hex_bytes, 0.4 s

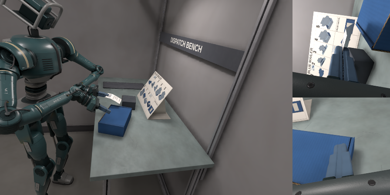R -157 487 807, 85 50 16, 24 -10 -96, 0. L -221 505 1055, 99 10 -1, -10 99 1, 0. Base. Camera 648, 6 41 91, 99 -14 0

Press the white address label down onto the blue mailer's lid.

8B579E975A4957F669FF3C5D7AD9D47268B4804FFF800800800
